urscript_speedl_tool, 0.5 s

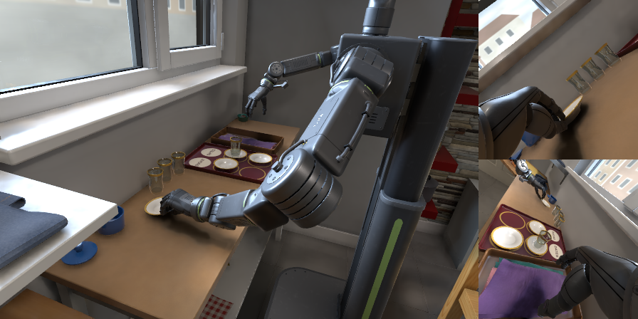R 97 363 1246, 0 100 0, -82 0 -58, 70, tips 13 -2 105, 20 80 106, 6 81 105, -8 34 55, -18 33 50. L -166 488 677, -55 77 32, 66 64 -40, 1, tips 12 -33 104, 17 -46 105, 3 -47 103, -10 -45 101, -23 -45 92. Base. Camera 514, 2 43 90, 100 -5 0

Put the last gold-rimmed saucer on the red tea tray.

speedl(in_tool([0.000, 0.000, 0.000, 0.00, 0.00, 0.00]), a=5) # right
rq_move(35) # right
set_thumb([0.000, 0.000, 0.000]) # right
set_index([0.000, 0.000, 0.000]) # right
set_middle([0.000, 0.000, 0.000]) # right
set_ring([0.000, 0.000, 0.000]) # right
set_little([0.000, 0.000, 0.000]) # right
speedl(in_tool([-0.001, 0.008, 0.006, -0.04, 0.05, 0.06]), a=5) # left
rq_move(255) # left
set_thumb([0.000, -0.003, -0.002]) # left
set_index([0.000, 0.000, 0.000]) # left
set_middle([0.000, 0.000, 0.000]) # left
set_ring([0.000, 0.000, 0.000]) # left
set_little([0.000, 0.000, 0.000]) # left
set_base([0.000, 0.000, 0.000])
